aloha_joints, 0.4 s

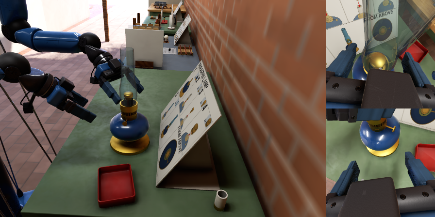R joints -32 -25 117 1 -46 -2, 379 -24 978, 59 39 -70, 55 -84 0, 94. L joints -15 -13 108 22 -43 -27, 499 45 1009, 69 -45 -57, -55 -84 0, 94. Torso joints 845. Base. Camera 655 -620 1350, -5 86 -50, 100 9 4
[-0.262, -0.224, 1.879, 0.378, -0.755, -0.469, 1.00, -0.561, -0.441, 2.035, 0.020, -0.805, -0.028, 1.00, 0.845, 0.000, 0.000, 0.000]

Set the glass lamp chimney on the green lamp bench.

[-0.263, -0.224, 1.879, 0.376, -0.755, -0.468, 0.57, -0.561, -0.442, 2.036, 0.021, -0.805, -0.029, 1.00, 0.845, 0.000, 0.000, 0.000]
